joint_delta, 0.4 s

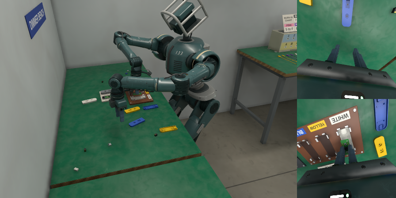R joints 105 30 -107 122 -84 76 -73, 346 -80 860, 1 -1 -100, 31 95 -1, 12. L joints 94 28 -92 69 -87 91 -140, 573 174 891, 0 0 -100, 1 100 0, 43. Torso joints 301. Base. Camera 906 1101 1560, -41 -76 -50, -87 49 -2

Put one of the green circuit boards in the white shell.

R484490495497481489476495 B500500500
